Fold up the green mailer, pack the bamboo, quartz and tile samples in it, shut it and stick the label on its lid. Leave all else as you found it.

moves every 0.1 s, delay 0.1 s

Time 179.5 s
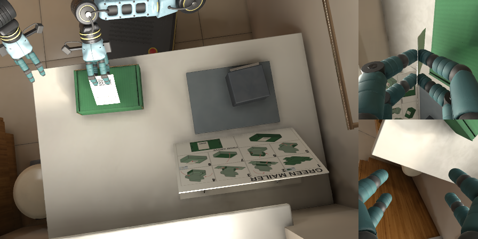C584 R385792322504591458564465431075t518455631i519546631m481546631r481454631e329751398 L437789311508567426494574567000t519505630i519493630m481493630r481504630e505772372

L495500502500501501500
hold
hold
hold
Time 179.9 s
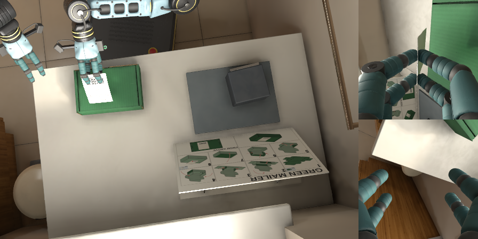C584 R386792322504591458564465431075t518455631i519546631m481546631r481454631e329751398 L437789311507567426494574567000t519505630i519493630m481493630r481504630e504772372

hold
L501500501
L502500501
hold
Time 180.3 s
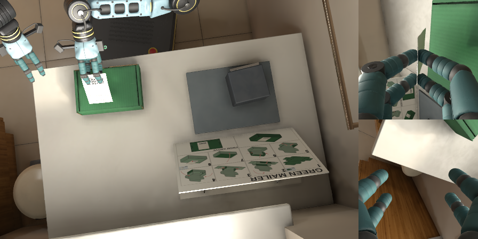C584 R386792322504591458564465431075t518455631i519546631m481546631r481454631e329751398 L437789311507567426494574567000t519505630i519493630m481493630r481504630e504772372

Lt500495497m500514492r500488494
hold
hold
hold
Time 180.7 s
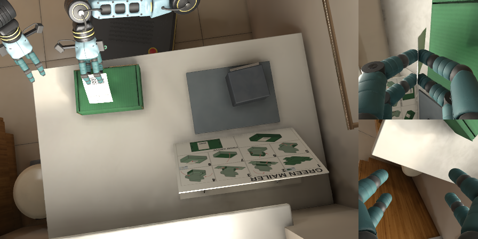C584 R386792322504591458564465431075t518455631i519546631m481546631r481454631e329751398 L437789312507567426494574567000t519506629i519494630m481493630r481505630e504772372

L501511501
L501521501
L501526502
L501522503
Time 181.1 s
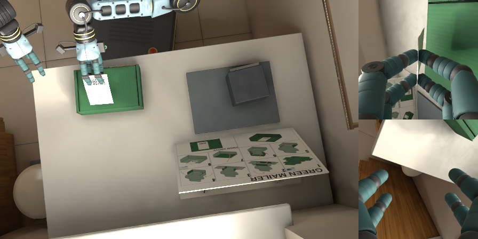C584 R386792322504591458564465431075t518455631i519546631m481546631r481454631e329751398 L437795311507567426494574567000t519506629i519494630m481493630r481505630e505773373

L501518506
L500515510501500501500
L500514512502500501500
L500514512
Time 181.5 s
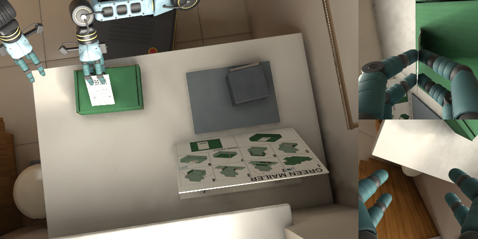C584 R386792322504591458564465431075t518455631i519546631m481546631r481454631e329751398 L437801314507568427494574567000t519506629i519494630m481493630r481505630e506774376

L500515512502500500500
L500516511502500500500
L500516509503501500500
L500517506504501501500
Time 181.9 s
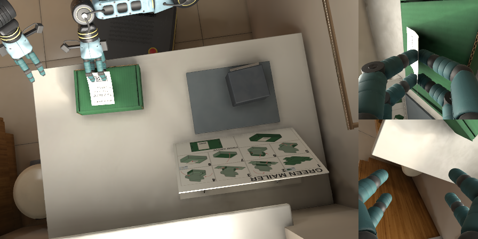C584 R386792322504591458564465431075t518455631i519546631m481546631r481454631e329751398 L436806317507569428494572569000t519506629i519494630m481493630r481505630e506774378

L501518504504500501500
L501517502504500501500e500499499
L501511502503500500500
L501505501
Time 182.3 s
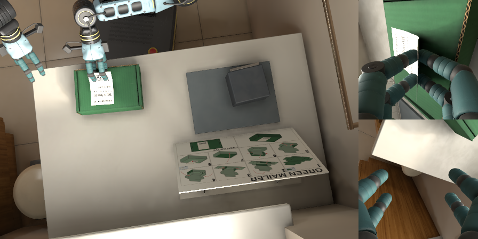C584 R386792322504591458564465431075t518455631i519546631m481546631r481454631e329751398 L436812318507573431494569572000t519506629i519494630m481493630r481505630e506774379

hold
hold
hold
L501498499t500497499i500506497m500507497r500494497
L501497498t500500499i500501500m500501500r500501500
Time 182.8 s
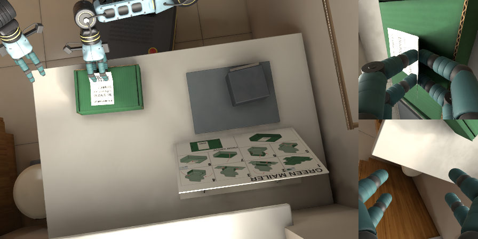C584 R386792322504591458564465431075t518455631i519546631m481546631r481454631e329751399 L436813318506573432494568573000t519506629i519494630m481493630r481505630e506774378

L501497497t500502500i500498500m500498500r500502500
L501497497t500504500i500496500m500496500r500504500
L501497498t500511501i500488500m500489500r500513500
L501496498t500518501i500485501m500486501r500520501
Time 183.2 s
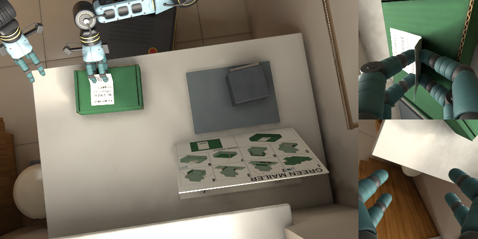C584 R386792322504591458564465431075t518455631i519546631m481546631r481454631e329751399 L436812317506573432494568573002t519509629i519491630m481490630r481508630e506774378

L501496498t500519501m500488501r500520500
L501496498t500515501i500493501r500516500
L501496498t500510500r500511499
Lt500505501i500501500m500502500r500505500
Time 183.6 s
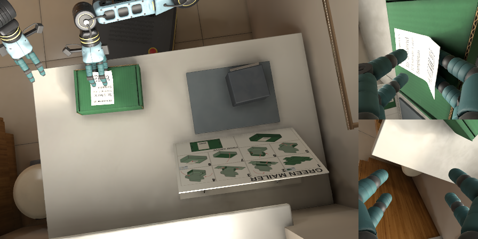C584 R386792322504591458564465431075t518455631i519546631m481546631r481454631e329751399 L436810316506573432494568573033t519527630i519478631m481477631r481527630e506774377

L501499499t500493499i500512497m500512497r500489498
L501500500501499500500t500482496i500525490m500526490r500472492
L501500498507499501500t500473490i500535480m500535480r500460482
L502501498514500501500t500483494i500523487m500523487r500473488
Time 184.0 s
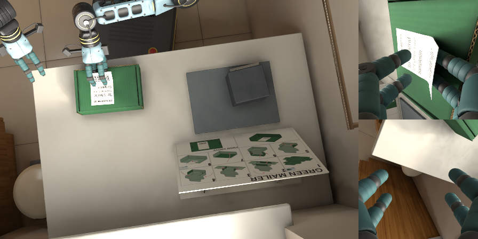C584 R386792322504591458564465431075t518455631i519546631m481546631r481454631e329751398 L436810316506574433493568573006t519515627i519494626m481494626r481513627e505774377

L502501497519500502500t500494499i500507498m500510496r500488497
L502502498521500502500t500500502i500499503m500503501r500497501
L501502498522500502500t500502503i500496504m500499502r500501502
L501502498522500502500t500504502i500494504m500497502r500504502
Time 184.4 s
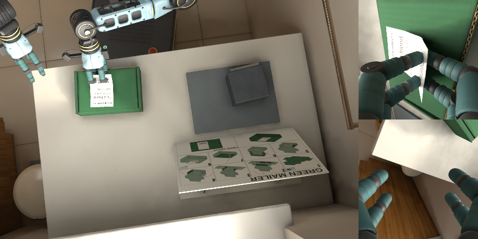C584 R386792322504591458564465431075t518455631i519546631m481546631r481454631e329751398 L437811315505587450492550586000t519512628i519499625m481497626r481509628e502773374

L501502498521500502500t500505502i500493503m500496502r500505502
L501502498521500502500i500493503m500493503r500506502
L501503498521500503500t500504501i500494502m500493503r500505501
L501503498522500503500i500495502m500494502r500505501
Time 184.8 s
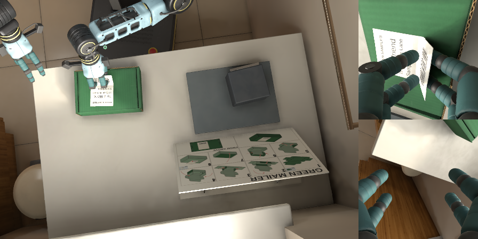C584 R386792322504591458564465431075t518455631i519546631m481546631r481454631e329751399 L437812315503596474492526596009t519516630i519491629m481492628r481514630e497771371

L501503499522500502500t500502501i500496502
L501503499521500502500t500502501i500497501m500497501r500503501
L501504499521500502500
L501504499520500502500i500498500m500498501r500502500
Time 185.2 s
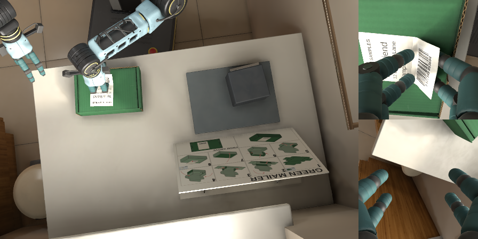C584 R386792322504591458564465431075t518455631i519546631m481546631r481454631e329751399 L437813315500600500491500600017t519520631i519487631m481487630r481518631e492768366

L501503499514500501500
Li500498501r500501500
Lm500498501
Li500497501
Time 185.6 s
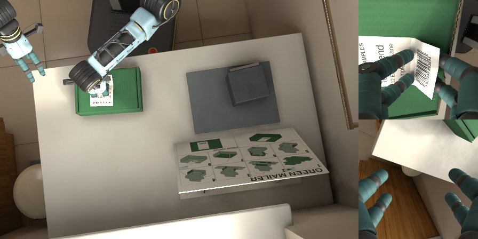C584 R386792322504591458564465431075t518455631i519546631m481546631r481454631e329751399 L437813314499599515491485598017t519520631i519487630m481487630r481519631e489765362

hold
Lt500510500i500501500m500501500r500509500
Lt500524501r500516502
Lt500531501i500499500m500499500r500517502
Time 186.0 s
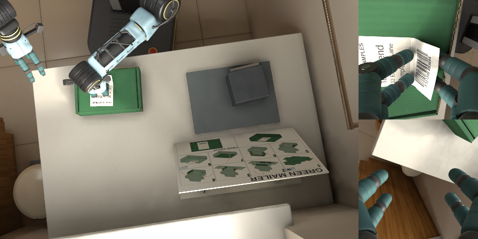C584 R386792322504591458564465431075t518455631i519546631m481546631r481454631e329751399 L437814314499599515491485598020t519525631i519488629m481489629r481523631e489766362

Lt500531498i500495502m500495502r500517501
Lt500528494r500517499
Lt500509498r500517499
Lt500498500
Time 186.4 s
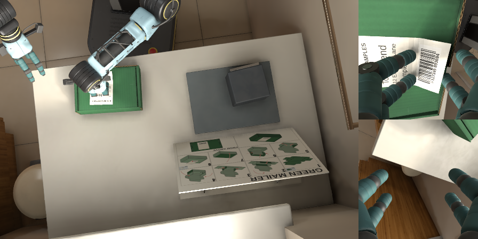C584 R386792322504591458564465431075t518455631i519546631m481546631r481454631e329751399 L437814315499599515491485598057t519563629i519489629m481489629r481544632e489766362

Lt500492502r500507499
hold
hold
hold
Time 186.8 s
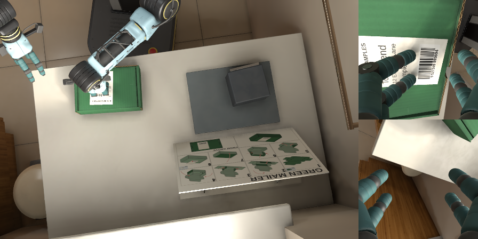C584 R386792322504591458564465431075t518455631i519546631m481546631r481454631e329751399 L437814315499599516491484598051t519556631i519489629m481489629r481554631e489766362

L501494501t500487500i500474502m500474502r500488500
L501488500
L501488497497500500500t500488500r500488500
L502493495495500500500t500499500i500493500m500493500r500499500
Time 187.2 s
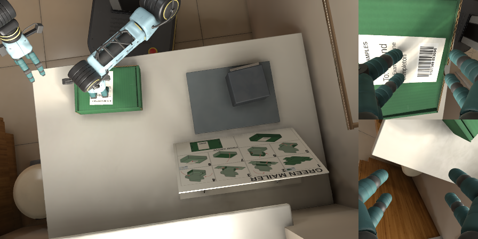C584 R386792322504591458564465431075t518455631i519546631m481546631r481454631e329751399 L436811314499599515491485599060t519543631i519467631m481467631r481543631e489765362

L502498494493501499500t500494500i500510498m500510498r500490500
L501500494493501499500t500497500i500501500m500501500r500496500
L501500492493501499500t500487499i500513498m500513498r500482498e505499497
L501501492493501500500t500498500i500492501m500492501r500499500
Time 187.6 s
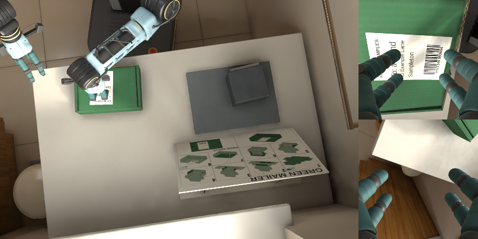C584 R386792322504591458564465431075t518455631i519546631m481546631r481454631e329751399 L437811311500600506492494600045t519534631i519473630m481474630r481532631e490766362

L501501492493502500500
L501502493493502500500
L501504496495501500500
L501507498r500502500
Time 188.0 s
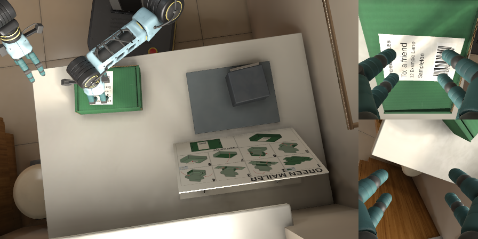C584 R386792322504591458564465431075t518455631i519546631m481546631r481454631e329751399 L437812309500600499494501600058t519537631i519464631m481464631r481536631e492766362

L502510500
L502511500
L501508501
L501506501500500500500
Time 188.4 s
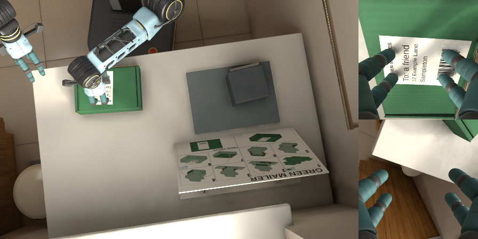C584 R386792323504591458564465431075t518455631i519546631m481546631r481454631e329751399 L437814308500600498494502600058t519537631i519463631m481463631r481537631e492766362

hold
hold
L501494501m500499500
L504484501500501500500t500499500
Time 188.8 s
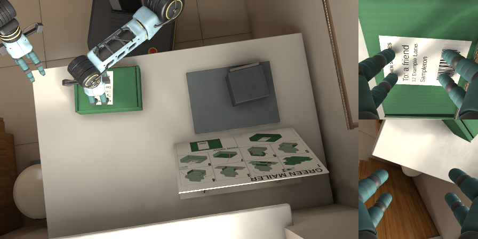C584 R386792322504591458564465431075t518455631i519546631m481546631r481454631e329751398 L437814308500600498494502600059t519538631i519463631m481463631r481537631e492766362

L517477503498505499500
L534476507496509498500
L551480511494513498500
L561484512493516497500
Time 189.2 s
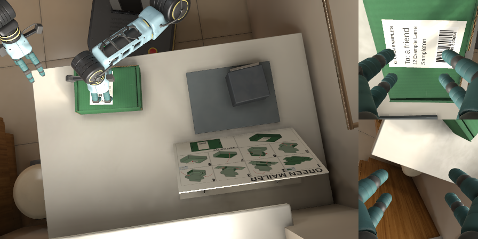C584 R385792322504591458564465431075t518455631i519546631m481546631r481454631e329751399 L446806310501600493503507600058t519537631i519463631m481463631r481537631e501768364

L567486512492518496500
L568487511492519496500
L568487511492518496500
L568487512492518496500e568481526
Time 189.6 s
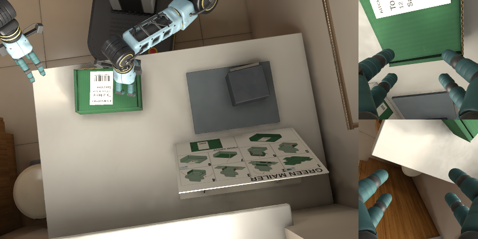C584 R386792322504591458564465431075t518455631i519546631m481546631r481454631e329751399 L468801313502598482524517596058t519537631i519463631m481463631r481537631e523768371

L568487513492518496500
L564488512492518496500
L545491509495513497500
L523495505
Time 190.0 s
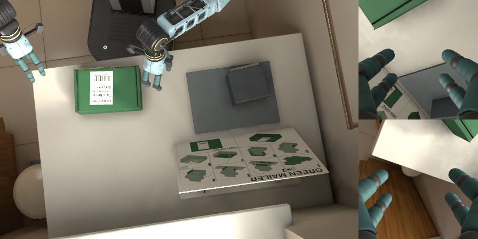C584 R386792322504591458564465431075t518455631i519546631m481546631r481454631e329751399 L490797316501596473543524587058t519537631i519463631m481463631r481537631e545758382

hold
L500499500500500499500
hold
hold
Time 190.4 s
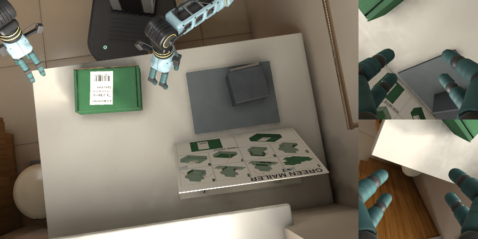C584 R386792322504591458564465431075t518455631i519546631m481546631r481454631e329751398 L491797317502596473545524586058t519537631i519463631m481463631r481537631e546757382

hold
hold
L481503499501494502500
L461507497501488503500
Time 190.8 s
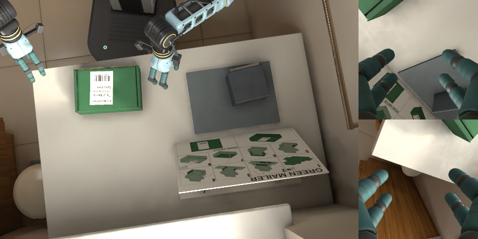C584 R386792322504591458564465431075t518455631i519546631m481546631r481454631e329751398 L490797317502596473543524587058t519537631i519463631m481463631r481537631e545758382

L445510496502484504500
L441510496502482504500
L440509496502482505500
L441509497501482505500
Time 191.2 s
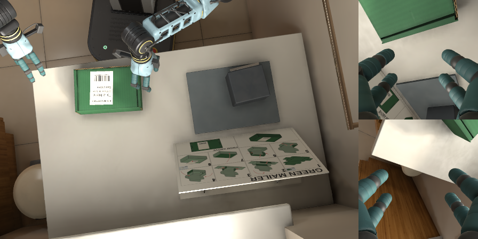C584 R386792322504591458564465431075t518455631i519546631m481546631r481454631e329751398 L471801315503597476524523594058t519537631i519463631m481463631r481537631e527767375

L442510497501483505500
L442511496501485505500
L442512495501486504500
L444513495501488504500
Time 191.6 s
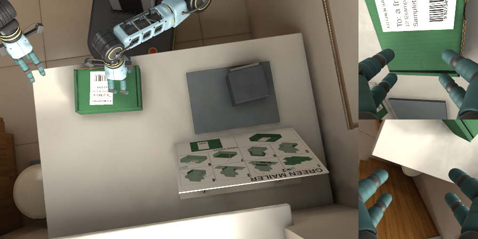C584 R386792322504591458564465431075t518455631i519546631m481546631r481454631e329751398 L451805313502598479504521598058t519537631i519463631m481463631r481537631e508771370

L456515496500491503500
L471517497500494502500
L486516499
L495513500
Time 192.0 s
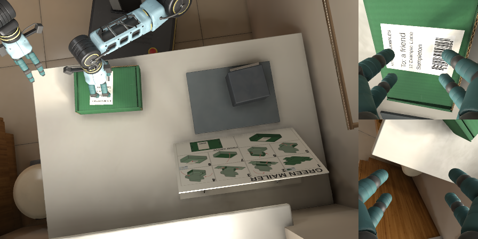C584 R385792322504591458564465431075t518455631i519546631m481546631r481454631e329751399 L438810312503598480495520598058t519537631i519463631m481463631r481537631e497770369

L500510501
L501508501499500501500
L502507501
Lt500501501
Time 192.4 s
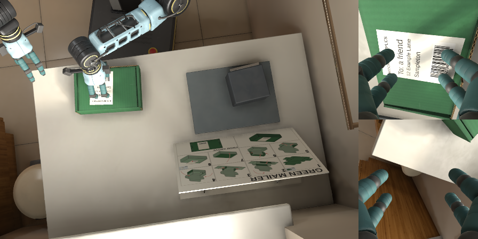C584 R386792323504591458564465431075t518455631i519546631m481546631r481454631e329751399 L437812312502598480494520598057t519535631i519463631m481463631r481536631e496770369

Lt500502501
Lt500503501
hold
Lt500503501r500502501
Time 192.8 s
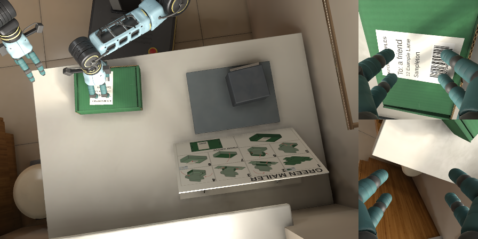C584 R386792322504591458564465431075t518455631i519546631m481546631r481454631e329751398 L437812312501598480494520598057t519536631i519463631m481463631r481536631e496770369

Lt500504501
L501505500
L501495500
L504485501
L517478503498504499500t500504500
L533477505498508498500t500499500
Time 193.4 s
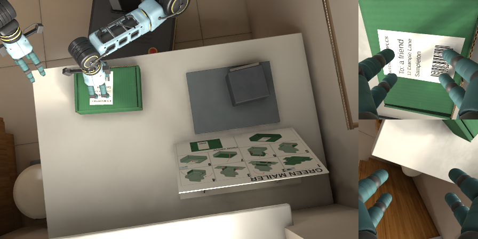C584 R386792322504591458564465431075t518455631i519546631m481546631r481454631e329751398 L438810311501598480495520598060t519539632i519463631m481463631r481538632e498770369

L550482507498513497500t500498499r500499499e545499504
L561486507498516496500e555496507
L566488507498518495500e560493510
L567489508498518494500e561489514
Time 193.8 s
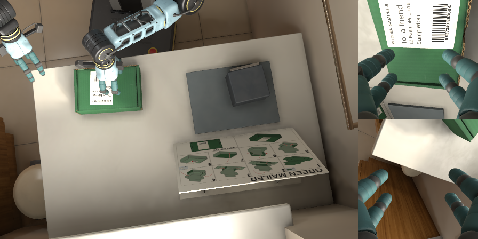C584 R386792322504591458564465431075t518455631i519546631m481546631r481454631e329751399 L454803313501597477510523597059t519537631i519463631m481463631r481537631e515770371

L567489508498518494500
L567488508499518494500
L568488508499518495500
L564489508499517495500
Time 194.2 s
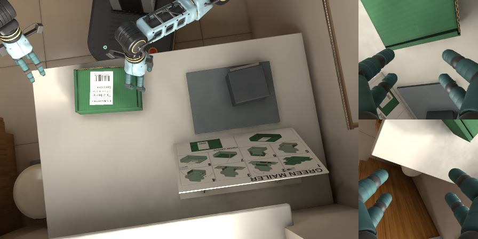C584 R386792322504591458564465431075t518455631i519546631m481546631r481454631e329751399 L477800316502596474532524592059t519537631i519463631m481463631r481537631e536763378

L545492506499512496500
L523495503
L507498501
L501499500500501499500
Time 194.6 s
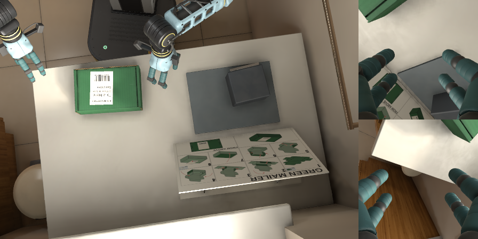C584 R386792322504591458564465431075t518455631i519546631m481546631r481454631e329751398 L491797317502596472544524586059t519537631i519463631m481463631r481537631e546757383

hold
hold
hold
hold
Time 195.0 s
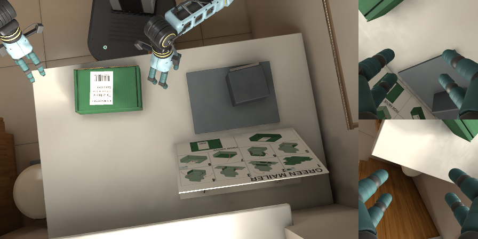C584 R386792322504591458564465431075t518455631i519546631m481546631r481454631e329751398 L491797317502596472545524586059t519537631i519463631m481463631r481537631e546757383

hold
hold
hold
hold
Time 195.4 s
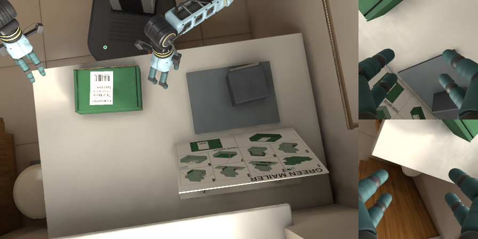C584 R386792322504591458564465431075t518455631i519546631m481546631r481454631e329751398 L491797317502596472545524586059t519537631i519463631m481463631r481537631e546757383

hold
hold
hold
hold
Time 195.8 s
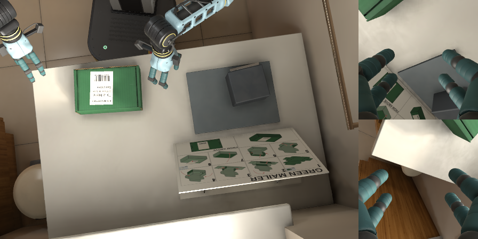C584 R386792322504591458564465431075t518455631i519546631m481546631r481454631e329751398 L491797317502596472545524586059t519537631i519463631m481463631r481537631e546757383

done
